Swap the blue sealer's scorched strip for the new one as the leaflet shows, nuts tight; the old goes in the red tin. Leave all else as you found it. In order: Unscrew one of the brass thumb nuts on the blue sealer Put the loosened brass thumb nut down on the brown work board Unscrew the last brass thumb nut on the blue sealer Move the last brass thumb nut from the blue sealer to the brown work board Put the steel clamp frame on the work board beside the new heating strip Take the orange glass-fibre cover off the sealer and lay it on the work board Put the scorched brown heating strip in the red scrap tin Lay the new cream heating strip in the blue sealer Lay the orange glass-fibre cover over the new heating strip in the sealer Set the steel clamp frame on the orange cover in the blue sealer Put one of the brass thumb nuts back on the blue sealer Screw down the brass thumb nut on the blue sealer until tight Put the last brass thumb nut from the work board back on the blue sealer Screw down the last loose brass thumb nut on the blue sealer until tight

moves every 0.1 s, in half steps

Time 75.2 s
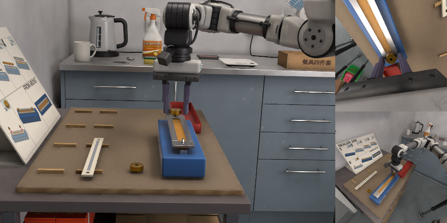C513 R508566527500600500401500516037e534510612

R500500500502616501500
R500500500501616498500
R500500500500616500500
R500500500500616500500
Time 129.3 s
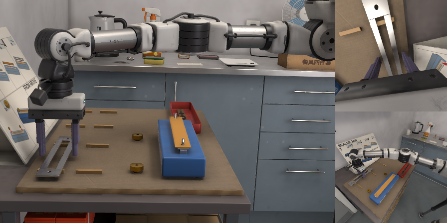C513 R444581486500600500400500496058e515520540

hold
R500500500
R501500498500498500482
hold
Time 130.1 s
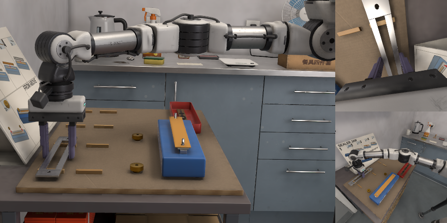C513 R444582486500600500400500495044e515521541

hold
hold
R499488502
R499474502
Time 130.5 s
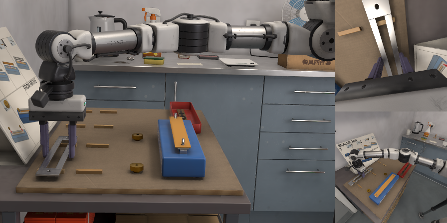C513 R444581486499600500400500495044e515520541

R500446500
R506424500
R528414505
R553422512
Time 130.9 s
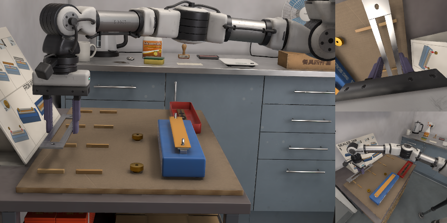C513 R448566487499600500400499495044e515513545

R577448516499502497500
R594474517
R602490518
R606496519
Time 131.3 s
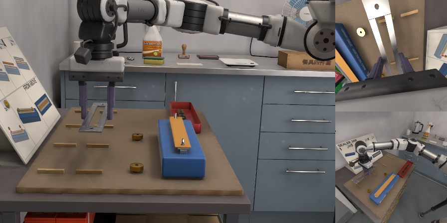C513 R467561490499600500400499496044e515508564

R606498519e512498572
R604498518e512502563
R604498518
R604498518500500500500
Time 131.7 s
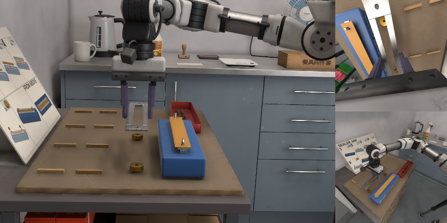C513 R489561495500600500400500496044e518507578

R604498518
R597500518
R578506514
R554514510
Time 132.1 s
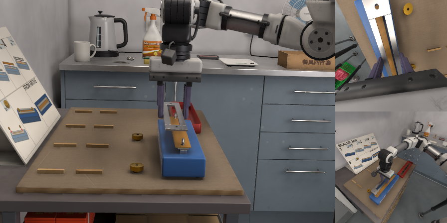C513 R507562498499600500400499496044e520506586

R528520503
R510520501
R503512499
R500504500
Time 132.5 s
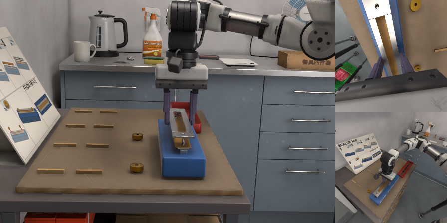C513 R509566499500600500400500496044e521507587

hold
hold
R500500500
R500506500
R500510500
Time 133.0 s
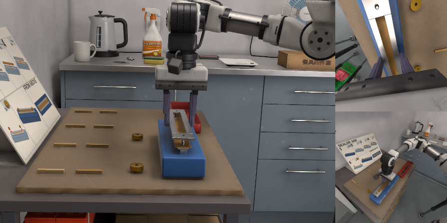C513 R509567499500600500400500496044e521508587

R500510500
R500508500
R500510500
R500510500
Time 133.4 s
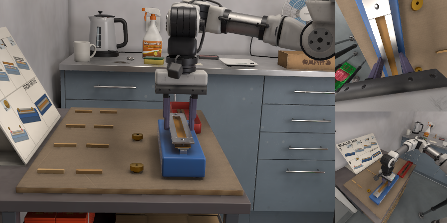C513 R509569499500600500400500496044e520509587

R500510500
R500506500
hold
hold
R500502500498500499514
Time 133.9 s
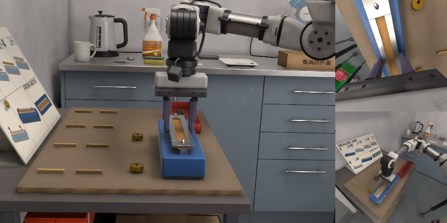C513 R509570499500600500400500496044e520510587

R500502500498500499512
hold
R500502500500500500500
hold
hold
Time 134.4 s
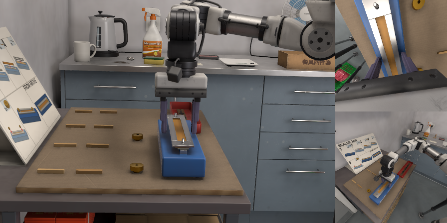C513 R509571499500600500400500496056e520510588

R500494500
R500482500
R498472499500492500503
R497466497500480500500
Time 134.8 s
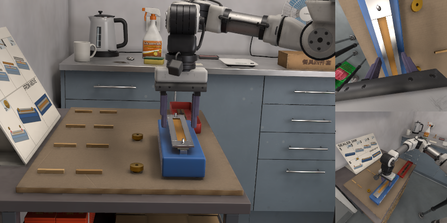C513 R509566499500600500400500492056e521508588

R493470489500470500496
R486476480500464500500
R478486471500460500491
R472494465500460500500
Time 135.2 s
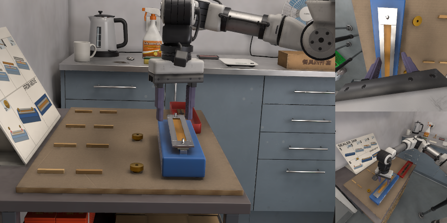C513 R505562494500600500406500466050e519507584

R469498460500460500492
R467500459500460500500
R467500459500460500500
R467502459499460502500
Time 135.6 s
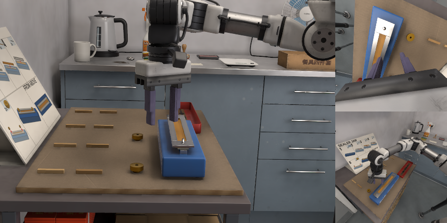C513 R499562485501600500420501441048e517508574

R467502459499460502496
R467502459500460500500
R471504461500460500500
R472508463499460502500
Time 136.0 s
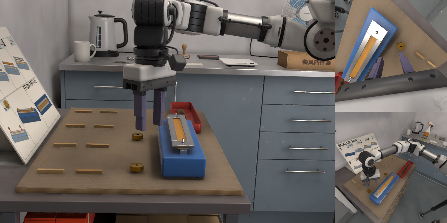C513 R493562478500600500437501422044e515509564

R475512468499460502496
R479518474500460500500
R482524479500460500500
R487530483498460499500
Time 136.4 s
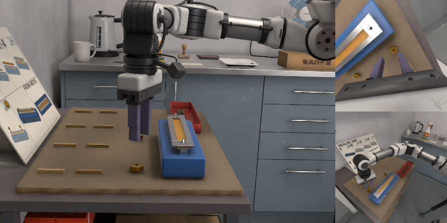C513 R488566472500600500466500406040e514512557

R491536489498462499500
R496540494499464502500
R497536497499470502500
R499526497500478500500
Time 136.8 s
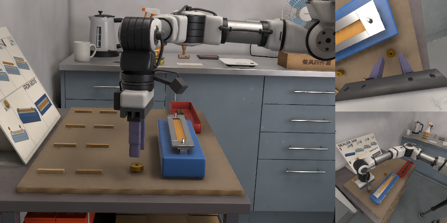C513 R487574470500600500489500401040e514516556

R500514500500488500500
R500506500
hold
hold
hold
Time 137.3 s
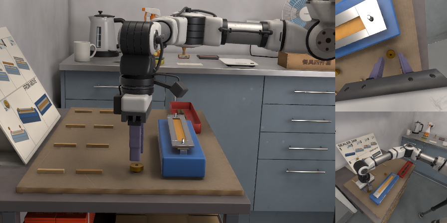C513 R487575470500600500493500400040e514517556

R501516503
R501532503500500500503
R499538502
R500532500
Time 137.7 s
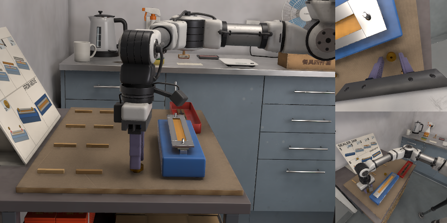C513 R487580471500600500493500400043e514519556

R500518500500500500495
hold
R500500500
R500500500500500500480
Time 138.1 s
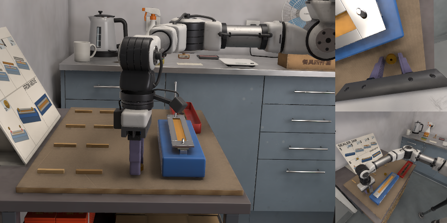C513 R487583471500600500493500400038e514521556

hold
hold
R500500500500500500492
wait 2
R500488500
R500472500
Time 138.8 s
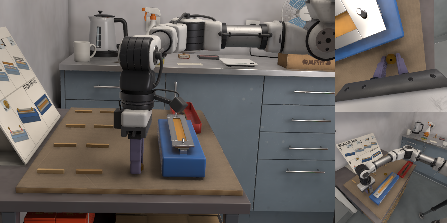C513 R487582471500600500493500400026e514520556

R500446500
R504424501e501468503
R521410501e503460505
R544414500e503462510
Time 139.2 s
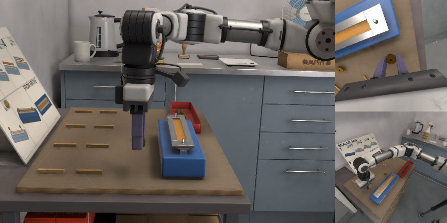C513 R489568471500600500493500400026e514514557

R573440502e503470516
R594472502
R588498502
R565510501
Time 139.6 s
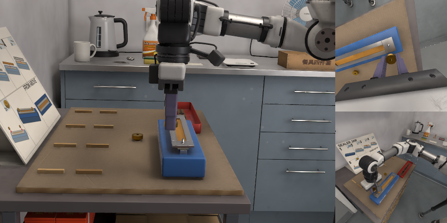C513 R505560471499600500493500400026e515509560

R536518500
R515522501
R502514501
hold
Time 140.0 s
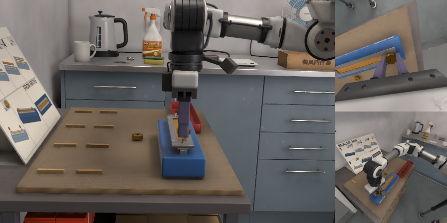C513 R510564471500600500493500400026e515511561

hold
hold
R501502498
R501506498
R500508500
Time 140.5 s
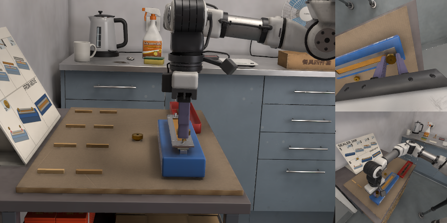C513 R510564471500600500493500400026e515511560

R500510500
R500510500
R500508500
R500506500
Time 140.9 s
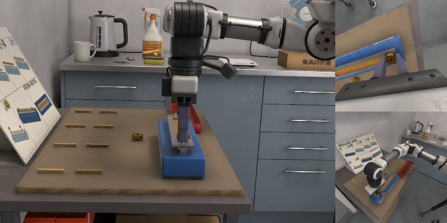C513 R510566471500600500493500400026e514512561

hold
hold
R500502500500544500500
R500502500500588500500
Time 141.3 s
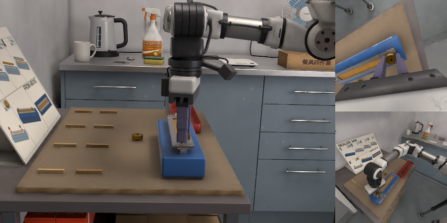C513 R510566471500600500473500404026e515512561

R500502500500608500500
R500502500500610500500
R498502499500610500500
R500502500502610501500
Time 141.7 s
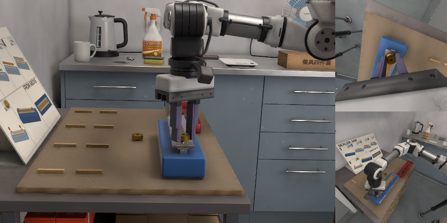C513 R510566471500600500413500451025e515510561

R500502500502610501500
R500502500500610500500e501494498
R500502500500610500500
R500502500500610500500
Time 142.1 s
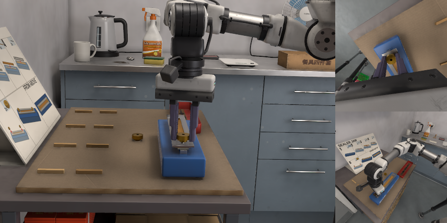C513 R510566471500600500404500528025e515507561

R500502500501610498500
R500502500501610498500
R500502500500610500500
R500502500500610500500
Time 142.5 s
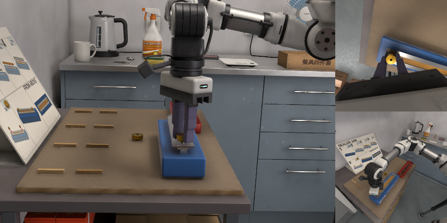C513 R510566471499600499453500588025e516504561

R500502500501610498500
R500502500501610498500
R500500500501610498500
R500500500501610498500e503486497
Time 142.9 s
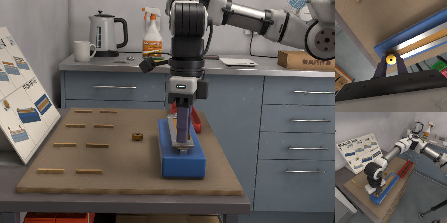C513 R510566471500600500529501596025e516500560

R500500500500610500500
R500500500502610501500
R500500500503608499500
R500500500501602498515
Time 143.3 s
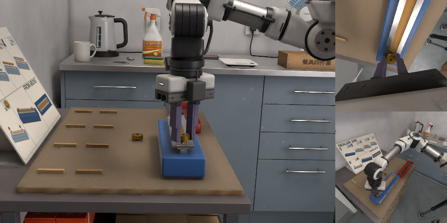C513 R510567471500600500583500555025e517496560

R500500500500566500512
R500500500500526500500
hold
hold
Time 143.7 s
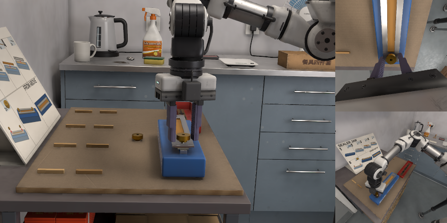C513 R510567471500600500596500528037e518494560

hold
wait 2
R500500500500454500500
R500500500500408500500
R498500499500386500500e492530504
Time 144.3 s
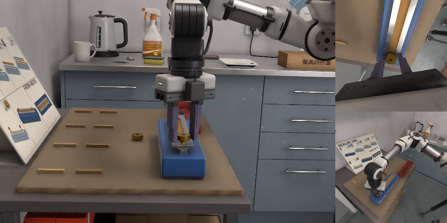C513 R510566471500600500582500557037e517496560

R500500500500384500500
R500500500500384500500
R500500500500384500500
R500500500500384500500
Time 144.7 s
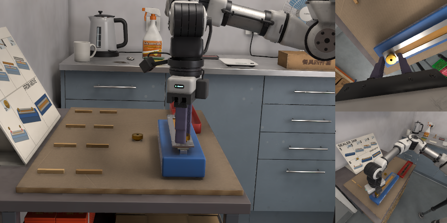C513 R510566471500600500513500599037e516501560

R500500500500384500500
R501500498497384501500
R500500500498384499500
R500500500500382500500
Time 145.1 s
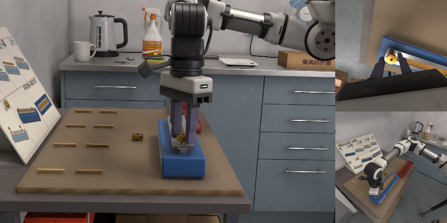C513 R510566471500600500435500576037e515505561

R500500500500384500500
R500500500500384500500
R500500500500384500500
R500500500498384499500
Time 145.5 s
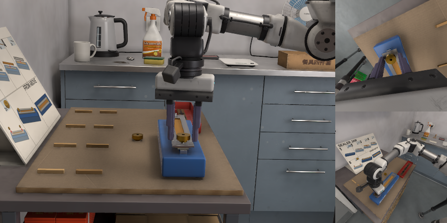C513 R510566471500600500400500503037e515507560

R500500500498384499500e497520501
R500500500500384500500
R500502500500384500500
R500500500500384500500
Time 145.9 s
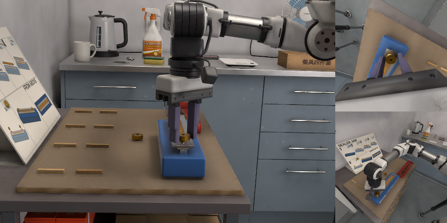C513 R510566471500600500431500427037e515511560

R500500500498384499500
R500500500498384499500
R500500500500384500500
R500500500499384502500
